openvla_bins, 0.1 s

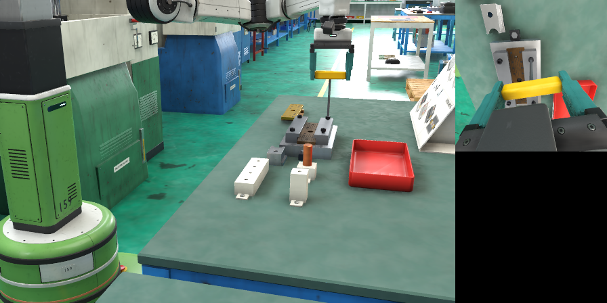R 277 -206 1326, 1 95 31, 99 4 -14, 83. Base. Camera 398, -1 -95 -31

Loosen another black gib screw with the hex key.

128 127 128 128 93 117 199 128 128 128
